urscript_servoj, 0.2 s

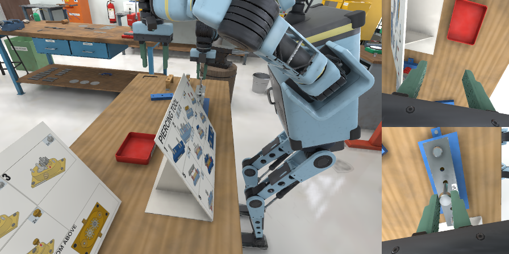R joints 119 27 -84 111 -83 96 -6, 423 -77 1023, 0 0 -100, -100 0 0, 19. L joints 147 31 -110 75 -62 96 -49, 560 220 1161, -1 0 -100, 100 1 -1, 57. Torso joints 433. Base. Camera 372 885 1380, 7 -83 -56, -99 -12 5
servoj([2.0691, 0.4782, -1.4688, 1.9436, -1.4527, 1.6702, -0.0984]) # right
rq_move(212) # right
servoj([2.5645, 0.5356, -1.9148, 1.3035, -1.0838, 1.6811, -0.8578]) # left
rq_move(123) # left
set_torso([0.433])
set_base([0.000, 0.000, 0.0000])

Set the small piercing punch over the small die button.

servoj([2.0588, 0.4764, -1.4756, 1.9449, -1.4653, 1.6627, -0.0972]) # right
rq_move(255) # right
set_base([0.000, 0.000, -0.0001])
